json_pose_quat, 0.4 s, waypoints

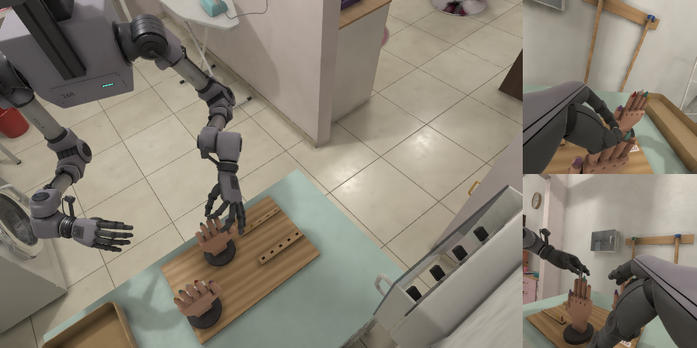R 435 -11 227, -2 79 -61, 67 46 58, 96, tips 15 -12 123, 26 105 124, 5 106 125, -16 106 122, -40 102 103. L 486 255 239, 30 -73 -62, -93 -37 -1, 24, tips 20 -39 123, 21 -52 124, 5 -104 125, -20 -144 97, -44 -122 85. Base. Camera 1010 366 1082, -59 7 -80, 26 96 -11
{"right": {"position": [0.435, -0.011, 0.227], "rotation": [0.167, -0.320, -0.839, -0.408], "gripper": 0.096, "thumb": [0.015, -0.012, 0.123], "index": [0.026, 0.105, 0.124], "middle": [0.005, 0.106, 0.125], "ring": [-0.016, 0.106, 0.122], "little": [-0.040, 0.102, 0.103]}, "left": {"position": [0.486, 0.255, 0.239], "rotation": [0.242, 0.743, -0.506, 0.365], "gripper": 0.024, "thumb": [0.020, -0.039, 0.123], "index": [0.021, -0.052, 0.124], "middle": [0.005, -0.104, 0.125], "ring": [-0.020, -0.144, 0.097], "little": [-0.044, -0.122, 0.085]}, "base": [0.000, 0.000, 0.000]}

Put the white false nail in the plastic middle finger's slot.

{"left": {"position": [0.486, 0.253, 0.236], "rotation": [0.226, 0.752, -0.513, 0.346], "gripper": 0.010, "thumb": [0.021, -0.044, 0.121], "index": [0.020, -0.046, 0.122], "little": [-0.045, -0.122, 0.085]}}
